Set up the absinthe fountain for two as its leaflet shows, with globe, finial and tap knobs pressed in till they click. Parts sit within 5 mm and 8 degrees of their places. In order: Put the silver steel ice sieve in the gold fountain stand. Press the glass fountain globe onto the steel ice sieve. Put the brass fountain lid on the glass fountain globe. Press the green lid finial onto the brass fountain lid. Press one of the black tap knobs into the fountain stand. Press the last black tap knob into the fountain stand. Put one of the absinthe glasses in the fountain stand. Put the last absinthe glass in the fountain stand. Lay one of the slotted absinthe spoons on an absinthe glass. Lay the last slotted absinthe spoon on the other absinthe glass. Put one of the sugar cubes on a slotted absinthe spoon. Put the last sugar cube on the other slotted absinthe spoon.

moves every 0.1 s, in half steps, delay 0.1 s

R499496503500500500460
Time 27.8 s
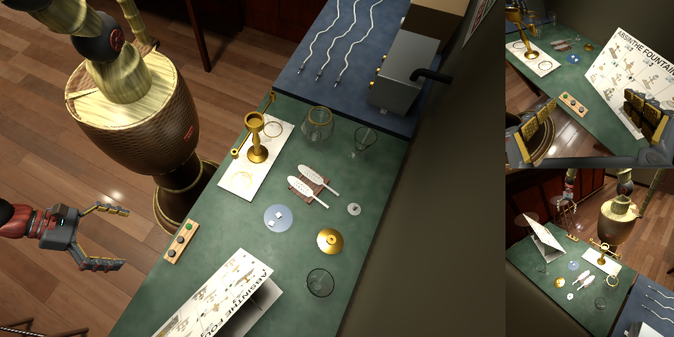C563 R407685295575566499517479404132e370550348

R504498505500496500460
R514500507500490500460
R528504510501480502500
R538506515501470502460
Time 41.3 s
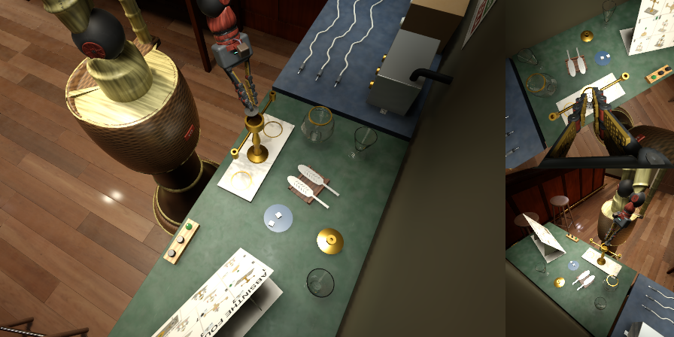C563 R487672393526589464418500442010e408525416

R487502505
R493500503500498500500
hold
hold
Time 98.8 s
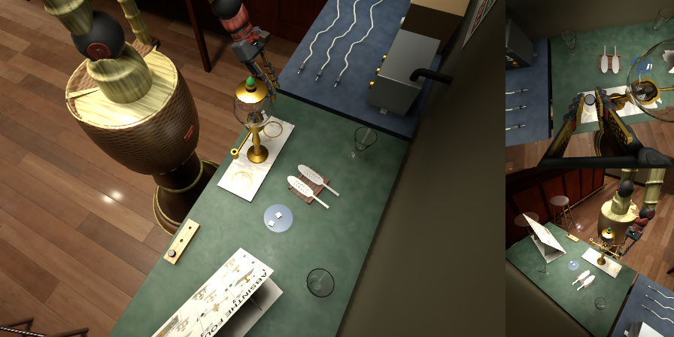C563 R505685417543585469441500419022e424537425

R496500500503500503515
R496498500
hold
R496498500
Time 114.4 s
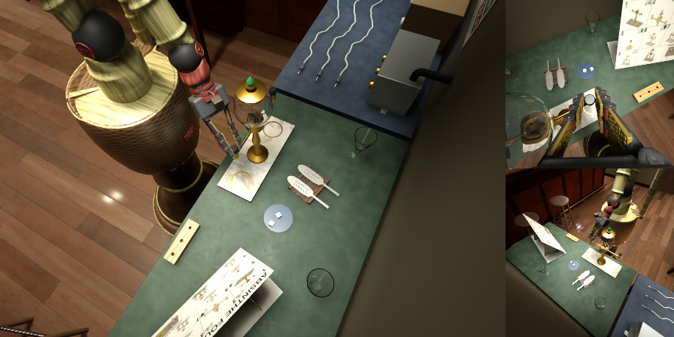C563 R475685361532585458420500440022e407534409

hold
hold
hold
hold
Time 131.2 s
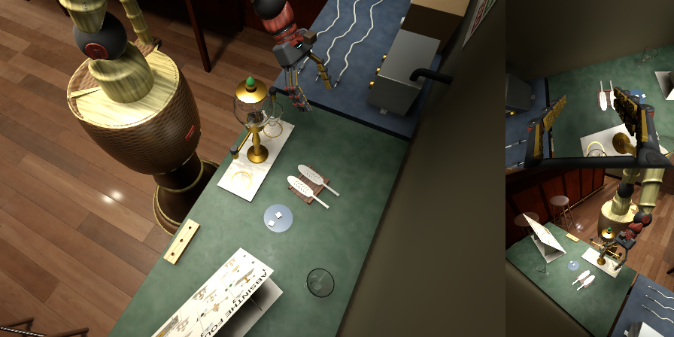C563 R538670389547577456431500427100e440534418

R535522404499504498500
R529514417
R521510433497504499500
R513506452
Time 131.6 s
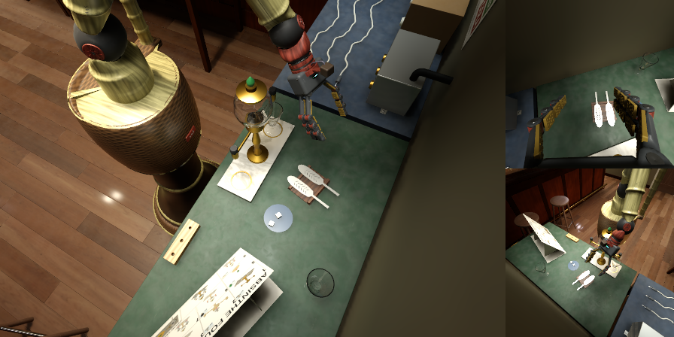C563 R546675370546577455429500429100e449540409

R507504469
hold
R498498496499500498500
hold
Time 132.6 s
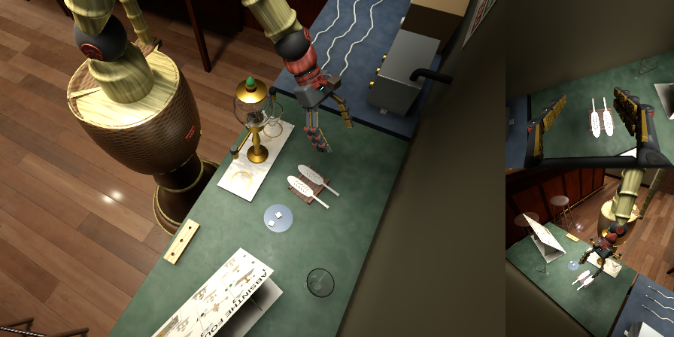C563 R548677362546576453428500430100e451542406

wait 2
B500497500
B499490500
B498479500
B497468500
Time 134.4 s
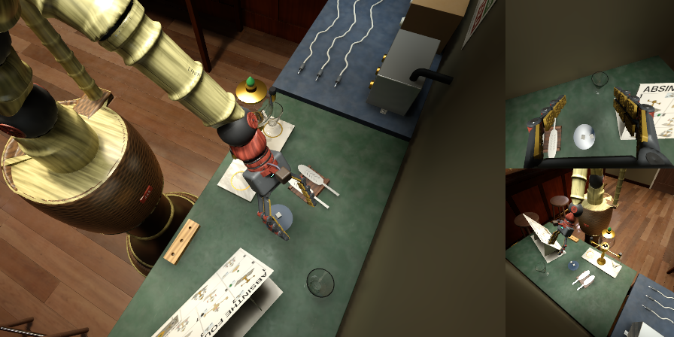C563 R516677302546576454429500430100e419542346

B498484500
hold
hold
hold
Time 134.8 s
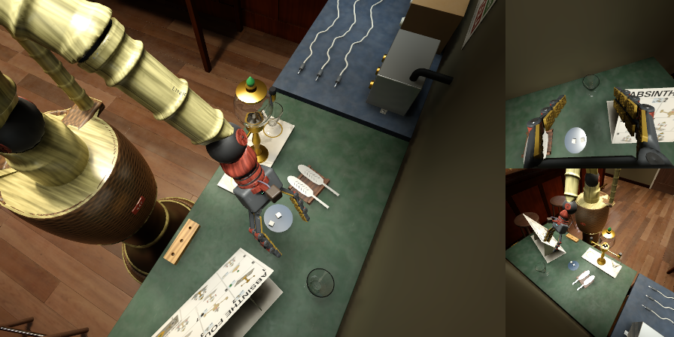C563 R512677296546576454429500430100e416542339

hold
hold
hold
hold
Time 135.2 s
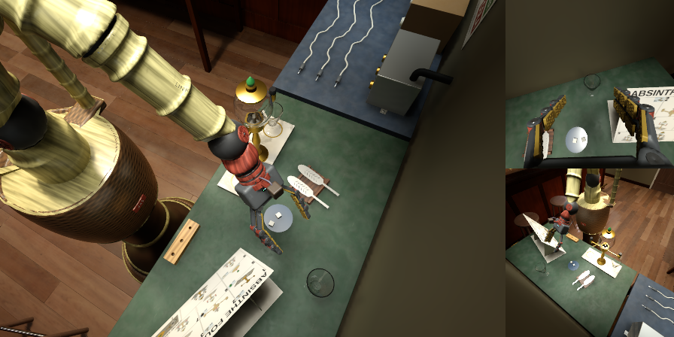C563 R513677296546576453429500430100e415542339

hold
hold
hold
R508508493500502500500
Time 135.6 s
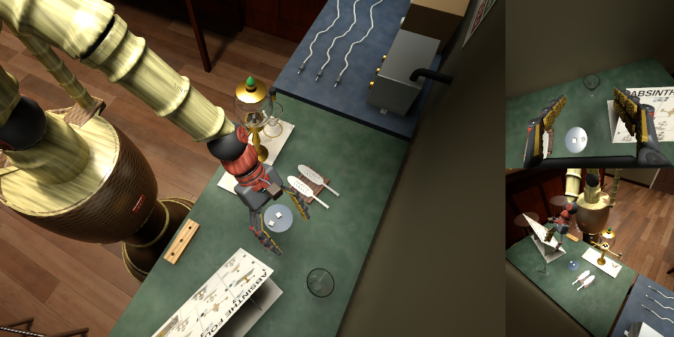C563 R513677296546576453429500430100e416542339

R520522485500506500500
R538542476500508500500
R550554469500510500500
R553564459499508498500
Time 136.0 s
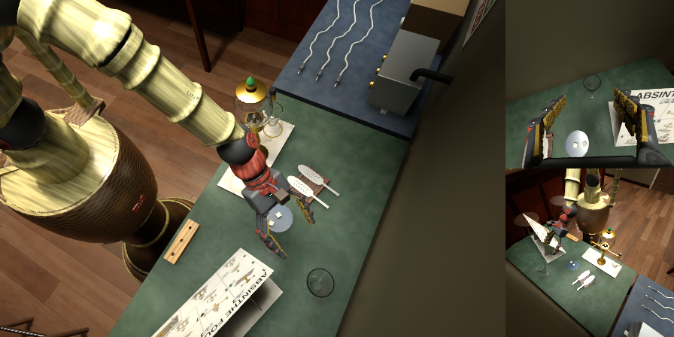C563 R517681294544576452426500432100e422547338

R546566453499506498500
R532566450
R523560450
R512550454501498497500
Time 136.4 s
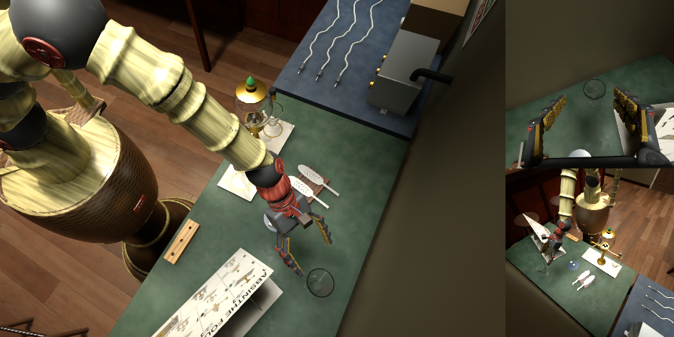C563 R528696285541576450423499436100e435561333

R504540462501496497500
R500524474499496498500
R496516484
R497504493499498498500
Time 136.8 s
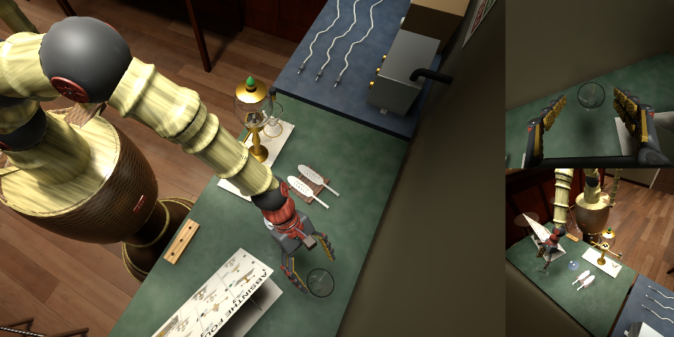C563 R530706277542576451424500435100e439569327

hold
R497496497
hold
hold
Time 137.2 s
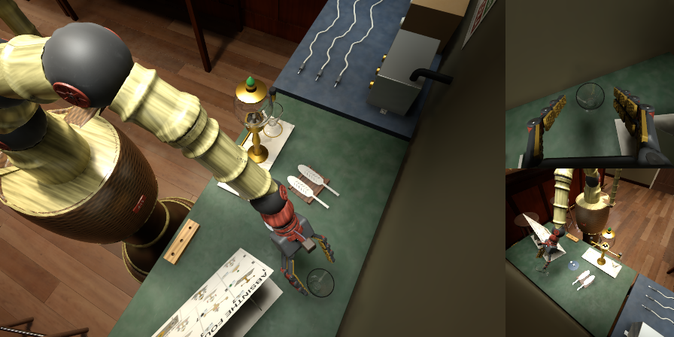C563 R530707276543576451425500434100e439570327

hold
hold
hold
hold
R496496500
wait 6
R501510493500500500494
R507522486
R508530484
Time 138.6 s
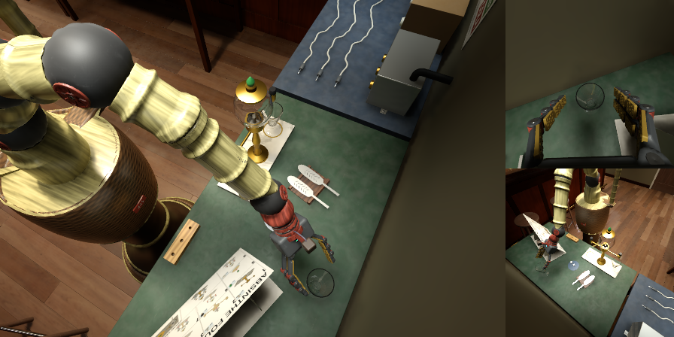C563 R531707275543575451425500434100e439571326

R507528486
R504528490
R503526490
R503520492
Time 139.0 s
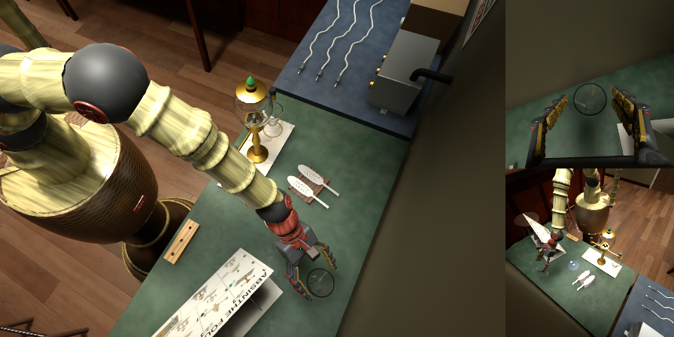C563 R533714273543576451425500434094e443577324

R500516494
R498506496
hold
hold
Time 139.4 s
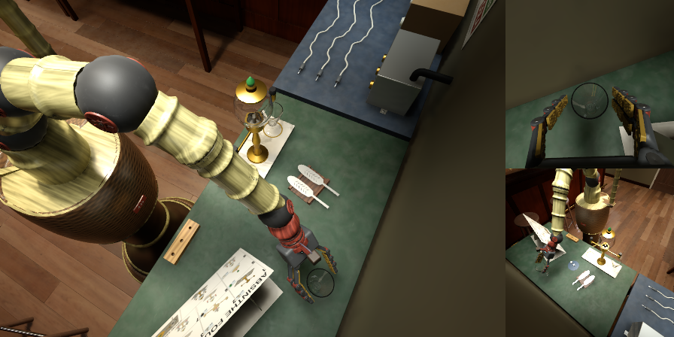C563 R534718271543576451425500434094e444581323

R496496500500500500460
R497498499500500500460
R497498499500500500460
hold
R496496500500500500460
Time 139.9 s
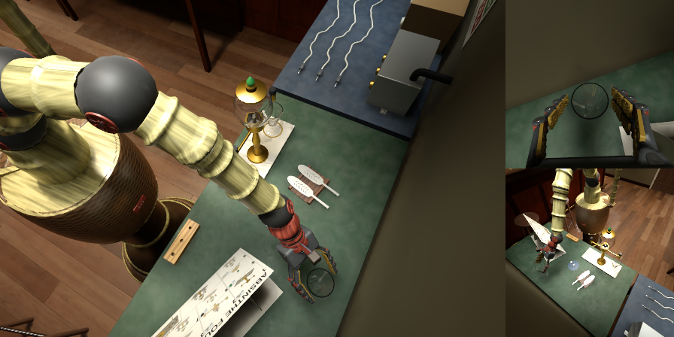C563 R534718271543576451425500434088e444581323

R496496500500500500460
R496496500500500500460
R496496500502500499490
R496496500502500499490
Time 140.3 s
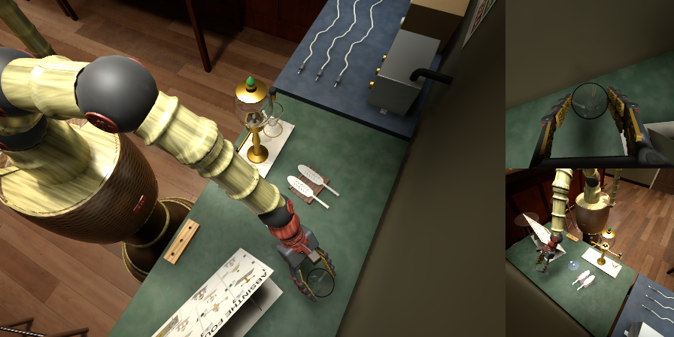C563 R534718271543576451425500434074e444581323

R497496499500500500490
hold
hold
hold
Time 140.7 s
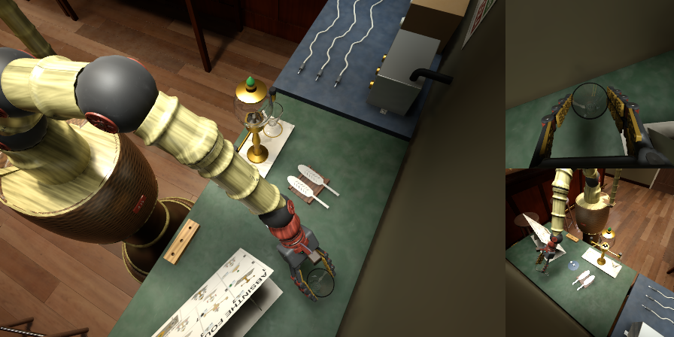C563 R534718271543576451425500434073e444580323

hold
hold
R496476500
R494456502
R484434515
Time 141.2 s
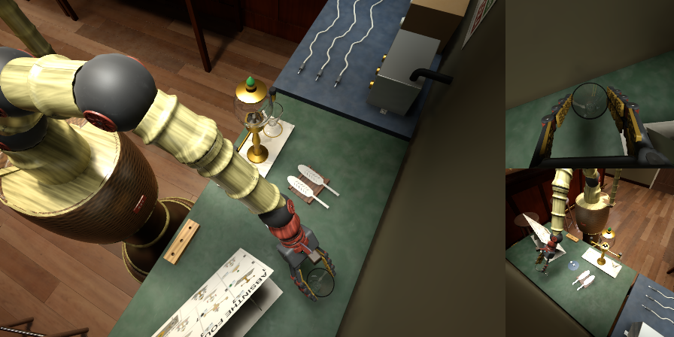C563 R534716271543576451425500434073e444580323

R468432532
R448444558500498500500
R434462576500496500500
R424472585500494500500
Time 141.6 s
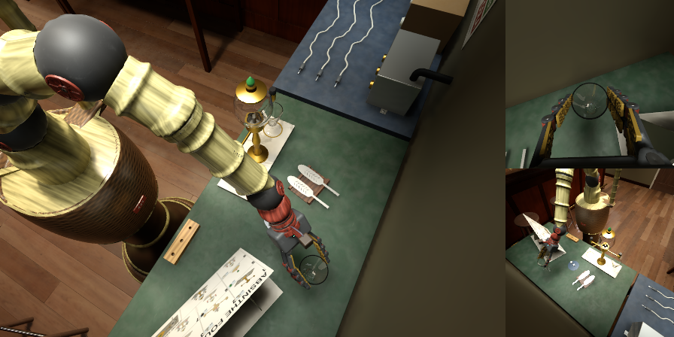C563 R525704283544576452426500433073e435565330

R421476582501492502500
R417480577503490503500
R413482574503488503500
R410482571503484503500e448464527
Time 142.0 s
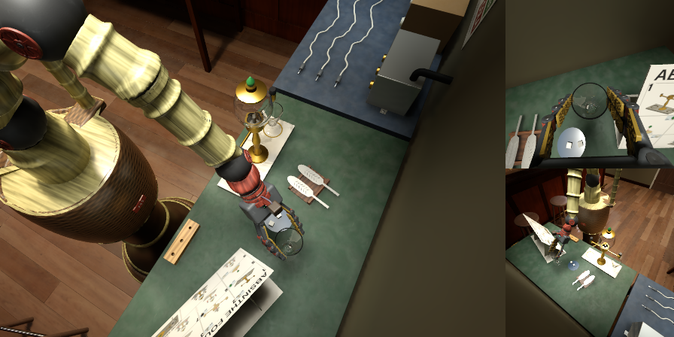C563 R511700298546576455430500428073e426558337

R407482570503482503500e447464524
R407486568503482503500
R405490569502482504500
R407492568502486504500
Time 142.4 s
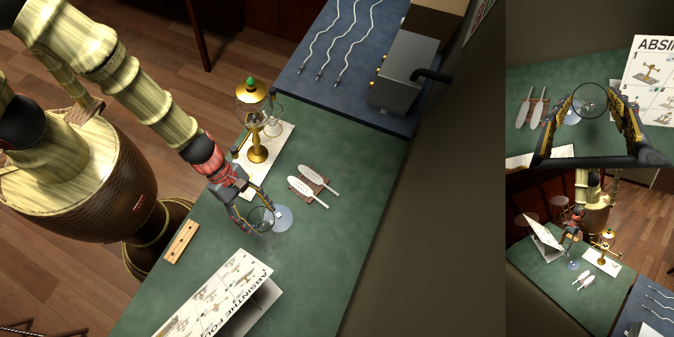C563 R490697314551577463441500419073e409549344

R405496569502488504500
R407502568501492502500
R407506568500494500500
R413510572
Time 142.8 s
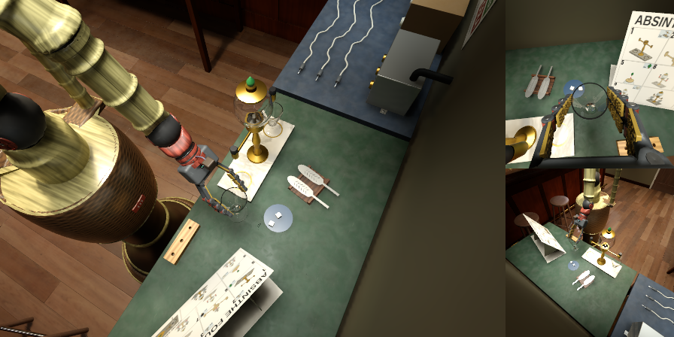C563 R473697327553578466446500416073e400546349

R419514578500498500500
R432518588499498498500
R446520595
R457524602500498500500
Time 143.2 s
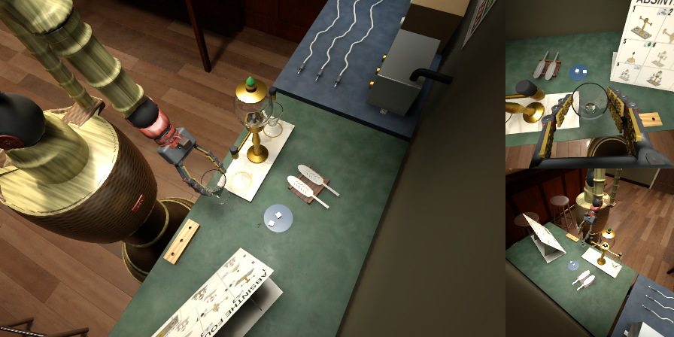C563 R457701347554577466447500415073e395547363

R467526604500496500500
R476528605501496497500
R487526596501498497500
R521520558
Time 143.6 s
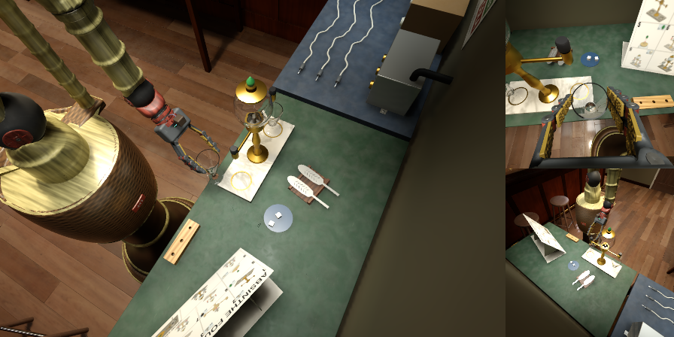C563 R452706366556576466448500415073e396551376

R557514514
R575508476
R572502458502498499500
R563500457
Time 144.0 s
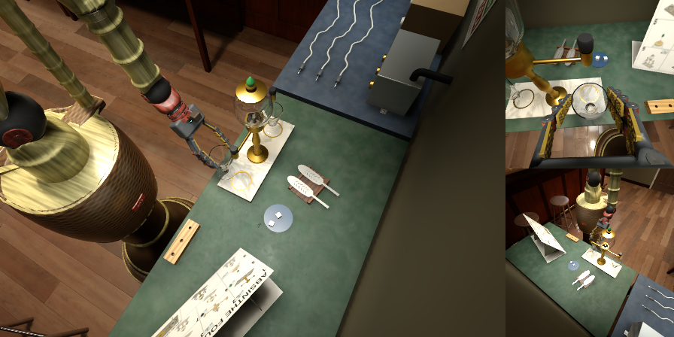C563 R464709368555576466448500414073e402555380

R551504466
R533508480
R517510489
R507506495
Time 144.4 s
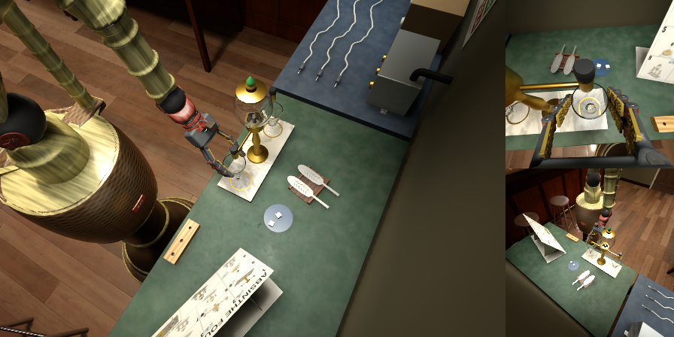C563 R474711362556576467449500414073e408558374

R500502496
hold
hold
hold
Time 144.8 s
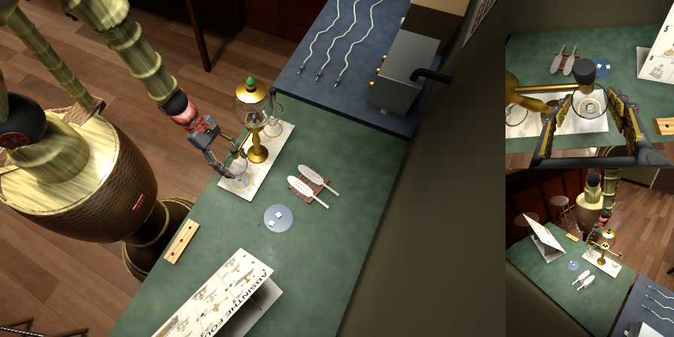C563 R474712362556576467449500414073e410559374

hold
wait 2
R501500502
R503506503
R503508501
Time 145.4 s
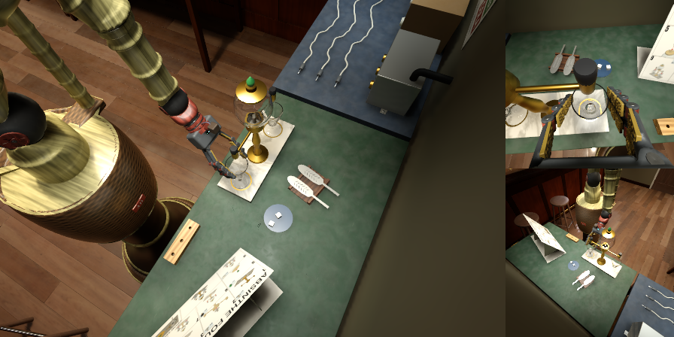C563 R475713362556576467449500414073e410559374

R500506500
R497502499
hold
hold
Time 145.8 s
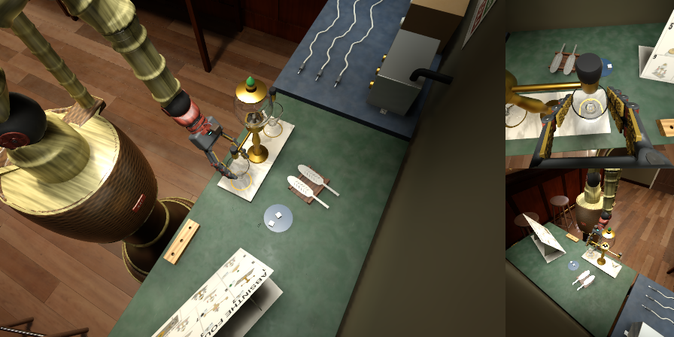C563 R475715362556576467449500414073e412561374

R496498500500502500519
hold
hold
hold
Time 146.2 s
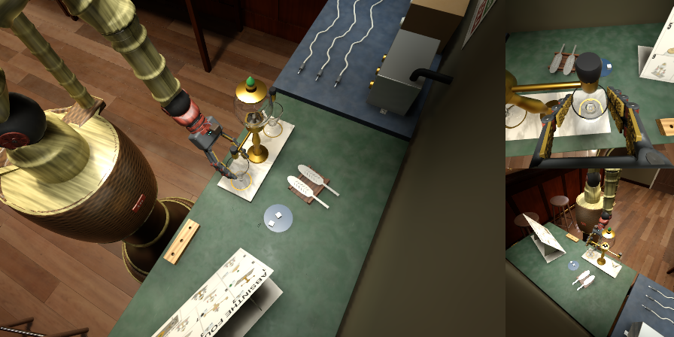C563 R475715362556576466448500414075e412562375

hold
hold
hold
hold
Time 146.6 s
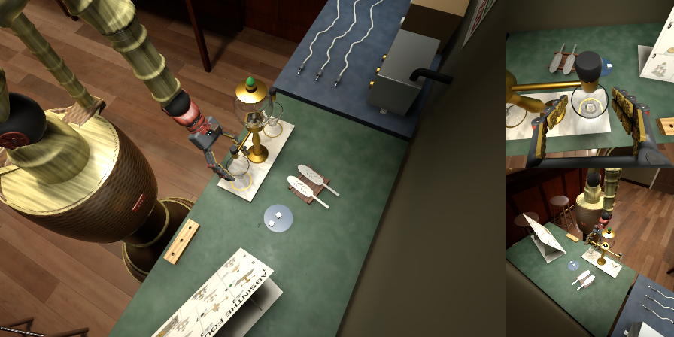C563 R475715362556576466448500414092e412562375

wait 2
R483484507
R467470515
R451454524
R444442523501500502460
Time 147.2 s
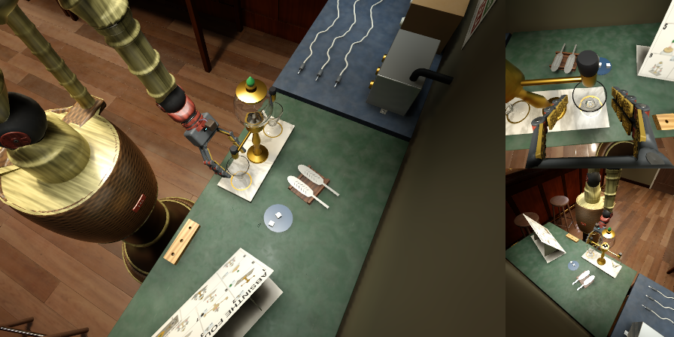C563 R471711365556576466448500414092e409559376

R454420508503502507460
R464404491507502512460
R475394476510504513500
R477390470510504515460
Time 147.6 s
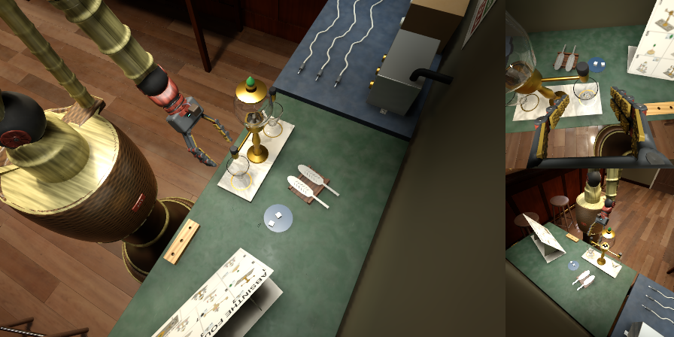C563 R462695366552580469448500415084e396544372

R481388469509506516460
R489394468509506518463
R512418467510506520500
R537442463513508521500
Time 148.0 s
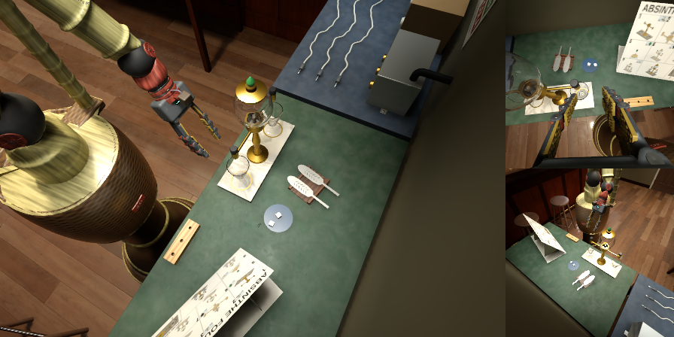C563 R459673359541587474445501416049e379525359

R559478465513508521500
R579518470511506517500
R585552476510504513500
R585564481506504510500
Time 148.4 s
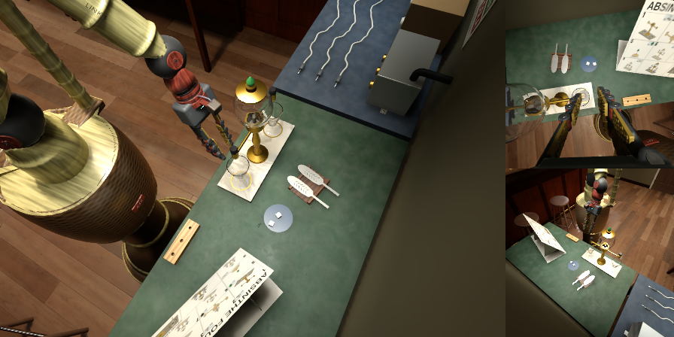C563 R473672353527594480441500419034e387523355

R581566482505504507500
R581566482507504506500
R581566482507504506500
R584566483507504506500
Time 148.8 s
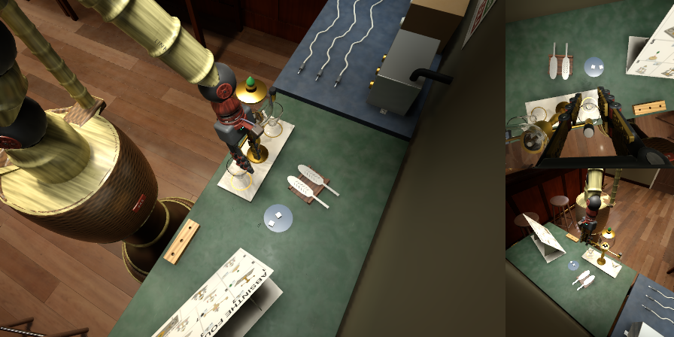C563 R491687349519597484439499421034e412534355

R584568483507504506500
R584570483507504506500
R584568483507504506500
R582568484507504506500
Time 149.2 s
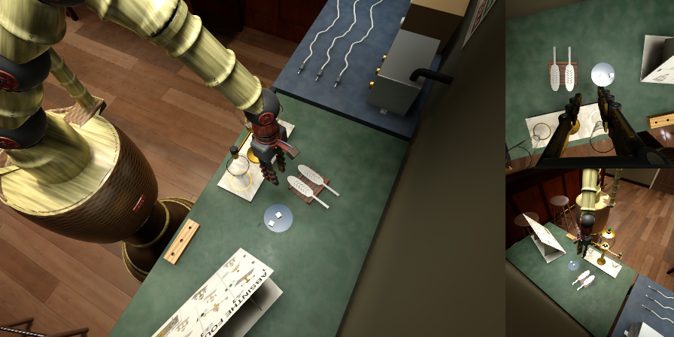C563 R509702346512599489436499423034e432549352

R582568484509504505500
R582568484509504507500
R582566484509504505500
R580564485507504506500
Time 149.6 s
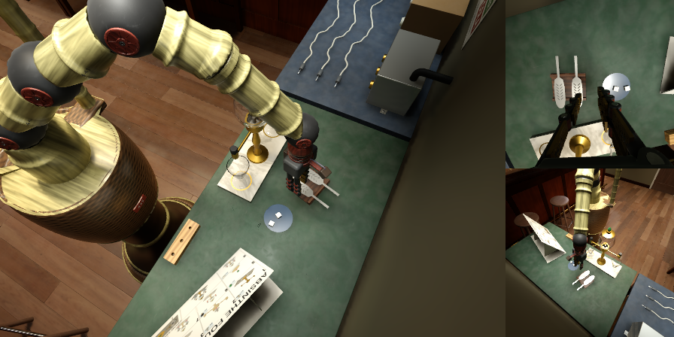C563 R527717343505600495434499425034e448569348

R571558484506502504500
R558548488505502502500
R542534492504502500500
R526518494
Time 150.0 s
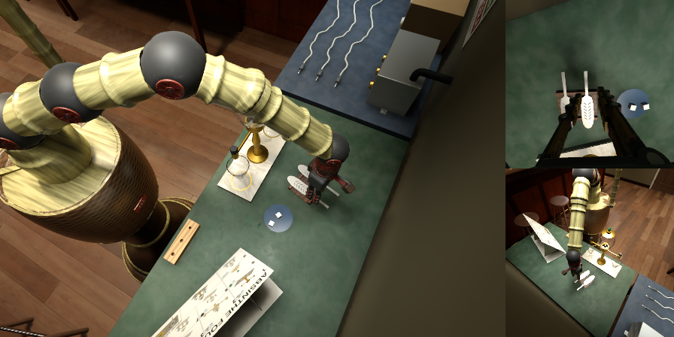C563 R542730341500600499432500426034e460593345

R513508495500500500500
R505502496
hold
hold
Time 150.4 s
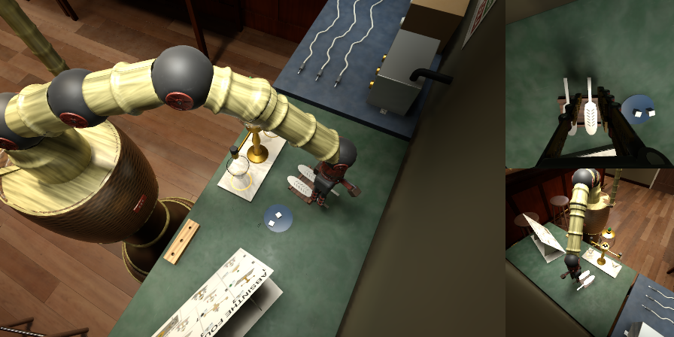C563 R544732340499600500432499426034e462596344

R497496499
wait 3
R499514498502500499492
R498530496
R496540495
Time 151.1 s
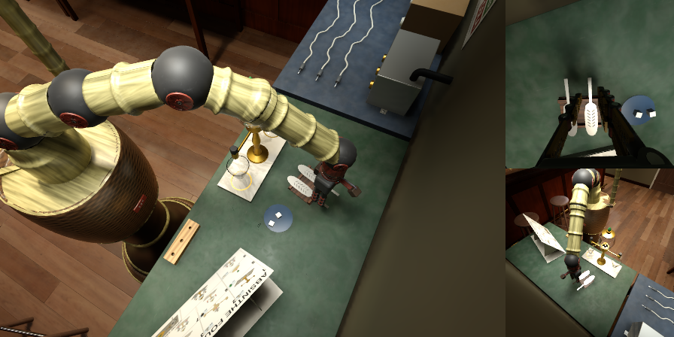C563 R545734340500600500432500426034e462599344

R499534498
R497528499
R496522500
hold
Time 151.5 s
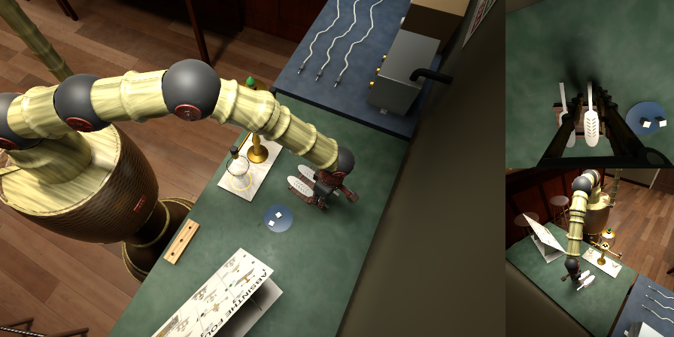C563 R545742340500600500432500426026e464605344

hold
R497496499
R497496499500500500474
hold
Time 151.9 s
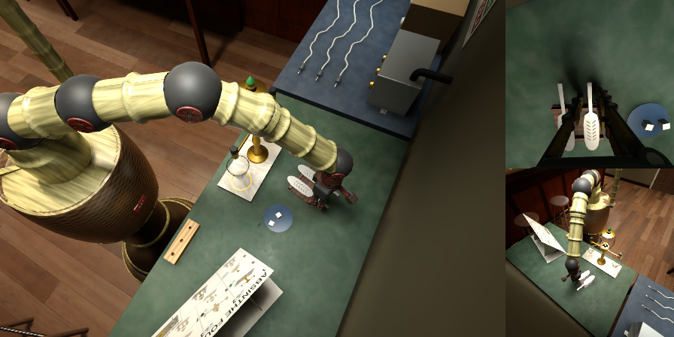C563 R545743340500600500432500426026e464605344

hold
hold
R496496500
hold
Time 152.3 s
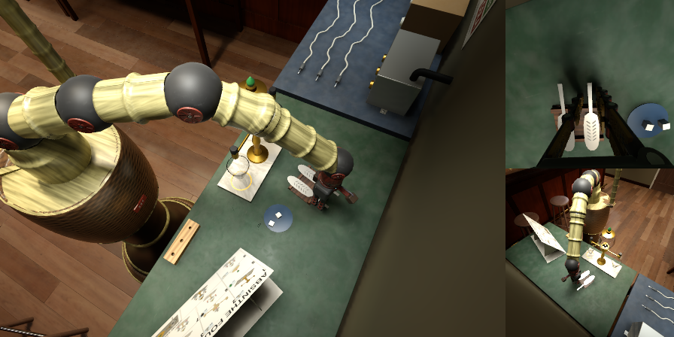C563 R545743340500600500432500426025e464605344

hold
hold
hold
hold
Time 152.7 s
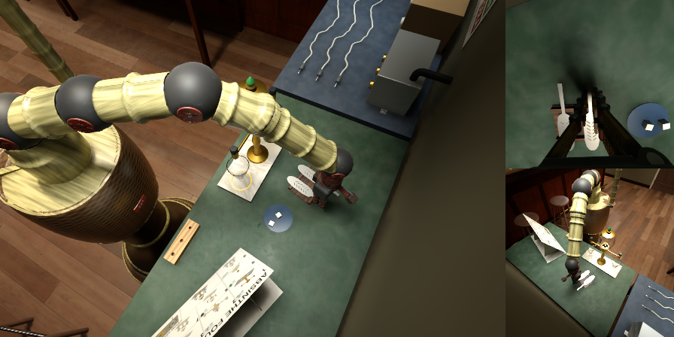C563 R545743340500600500432500426007e464605344

hold
hold
R497476499
R495454498499502498500
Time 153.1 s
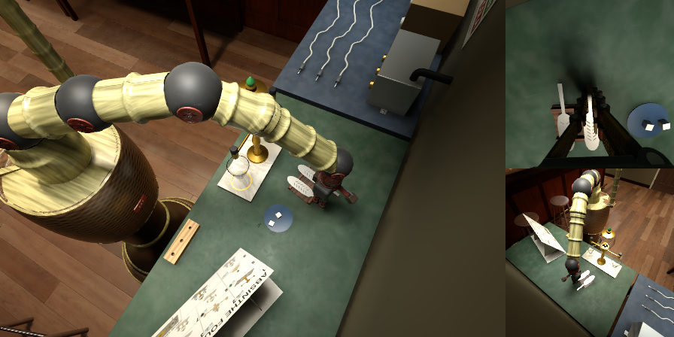C563 R545743340500600500432500426007e464605344

R489432489500506500500
R473424476501510502500
R456424455503518501500
R439430440503526501500
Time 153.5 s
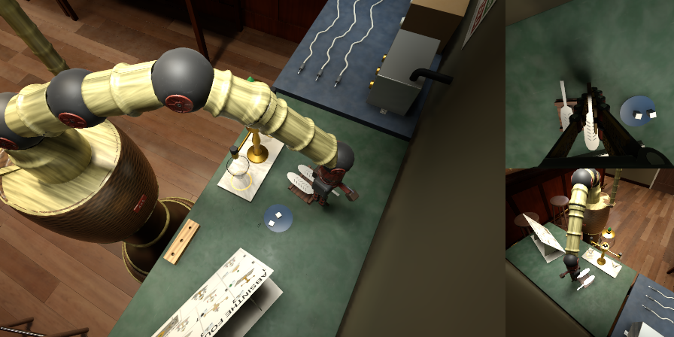C563 R543732337500600500430500429007e461594343

R427436432502530504500
R428438434502530504500
R428442439502532504500
R428448445502536504500
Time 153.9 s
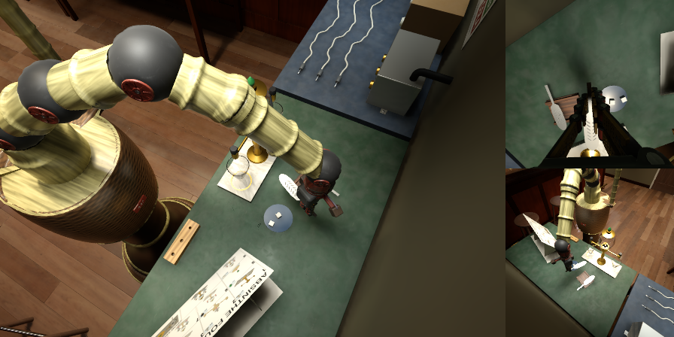C563 R530719324500600502417501444007e452577335

R431456459501538502500
R435464472499538503500
R440476485499538503500
R447486496499538503500
